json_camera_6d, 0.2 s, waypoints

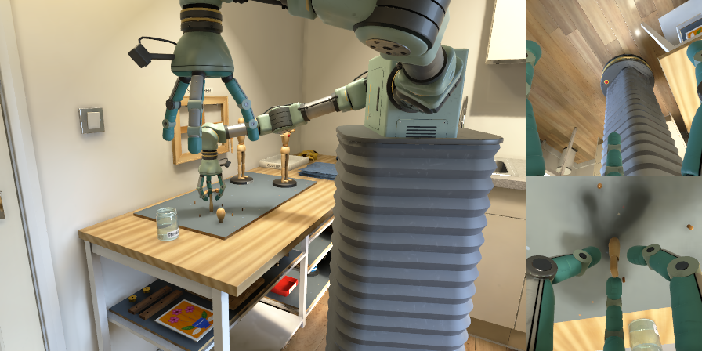R -204 80 1323, 0 97 24, 29 23 -93, 32, tips 0 -24 147, 21 12 147, -21 12 147. L -89 -61 528, 0 97 24, -86 -12 50, 142, tips 0 82 147, 71 -41 147, -71 -41 147. Base. Camera 475, 0 -97 -24
{"right": {"position": [-0.204, 0.080, 1.323], "rotation": [0.958, -0.065, 0.281, 0.288, 0.232, -0.929], "gripper": 0.032, "thumb": [0.000, -0.024, 0.147], "index": [0.021, 0.012, 0.147], "middle": [-0.021, 0.012, 0.147]}, "left": {"position": [-0.089, -0.061, 0.528], "rotation": [-0.517, 0.203, -0.832, -0.856, -0.123, 0.502], "gripper": 0.142, "thumb": [0.000, 0.082, 0.147], "index": [0.071, -0.041, 0.147], "middle": [-0.071, -0.041, 0.147]}, "base": [0.000, 0.000, 0.000]}

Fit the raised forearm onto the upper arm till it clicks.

{"right": {"position": [-0.204, 0.102, 1.329], "rotation": [0.958, -0.065, 0.281, 0.288, 0.233, -0.929], "gripper": 0.023, "thumb": [0.000, -0.019, 0.147], "index": [0.016, 0.009, 0.146], "middle": [-0.017, 0.010, 0.147]}, "left": {"position": [-0.089, -0.061, 0.528], "rotation": [-0.517, 0.202, -0.832, -0.856, -0.122, 0.502], "gripper": 0.142, "thumb": [0.000, 0.082, 0.147], "index": [0.071, -0.041, 0.147], "middle": [-0.071, -0.041, 0.147]}, "base": [0.000, 0.000, 0.000]}
